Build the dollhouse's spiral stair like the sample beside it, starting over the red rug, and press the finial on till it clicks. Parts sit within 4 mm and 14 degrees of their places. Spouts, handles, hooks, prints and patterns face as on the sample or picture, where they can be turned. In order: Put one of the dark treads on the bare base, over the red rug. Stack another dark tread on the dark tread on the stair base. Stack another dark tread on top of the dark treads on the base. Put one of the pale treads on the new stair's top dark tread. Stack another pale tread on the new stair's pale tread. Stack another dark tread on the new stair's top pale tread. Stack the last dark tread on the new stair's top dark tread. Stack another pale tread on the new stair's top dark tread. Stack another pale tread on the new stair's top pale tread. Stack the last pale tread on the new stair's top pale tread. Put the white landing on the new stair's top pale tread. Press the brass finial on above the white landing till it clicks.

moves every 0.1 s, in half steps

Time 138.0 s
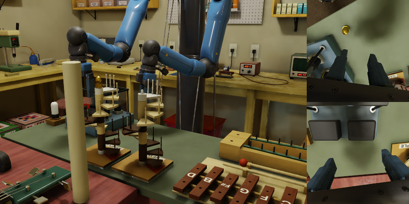C515 R425570539500600500588500452094e459533608 L488582556485599494537499407043e562551598

L504566572505500491500
L503558548504500495500
L500544526502500497500
L500524510
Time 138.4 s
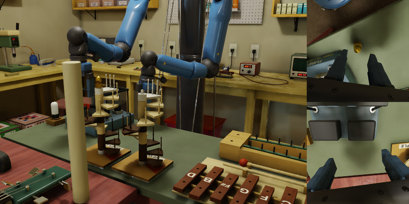C515 R425570539500600500588500452094e459533608 L489596568491600496537499407043e566551602

L500508503
hold
hold
L498514499
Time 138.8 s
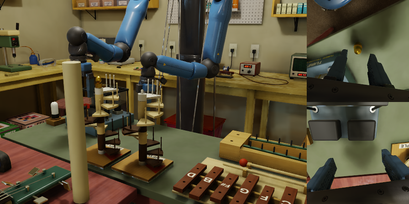C515 R425570539500600500588500452094e459533608 L489597568491599496537500407043e566552602

L497534498
L497544498
L496546499
L496538499499502502500
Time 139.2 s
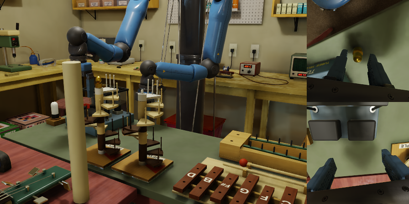C515 R425570539500600500588500452094e459533608 L488605567491600496537500407043e566552602

L497524500
L500510500
hold
hold
L500498500500500500460
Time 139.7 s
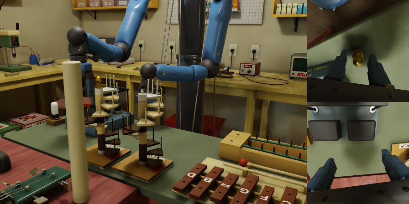C515 R425570539500600500588500452094e459533608 L488609567490599496536500407043e567552602

L500500500500500500460
L500500500500500500460
hold
L500498500500500500472
